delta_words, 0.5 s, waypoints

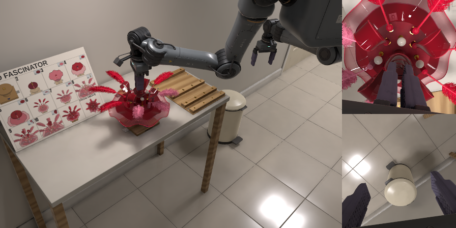R 543 814 1474, 0 100 0, -97 0 -23, 94. L -91 703 1031, -1 100 1, -36 -1 93, 12. Base. Camera 1703, 3 63 77, 100 -5 0

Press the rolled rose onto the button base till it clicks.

R right 1 up 1 L left 33 up 21 near 13 cw 3 tipright 1 close 12 B500500500
